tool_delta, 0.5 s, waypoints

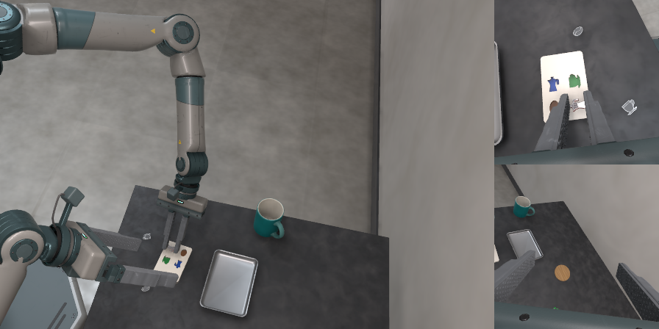R -55 946 536, 76 60 25, 55 -40 -73, 128. L -30 1419 858, -15 87 -48, -95 0 30, 23. Camera 1445, 10 77 64, 99 -13 0

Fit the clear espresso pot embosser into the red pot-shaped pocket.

R500500500500500500500 L501501500500500500512
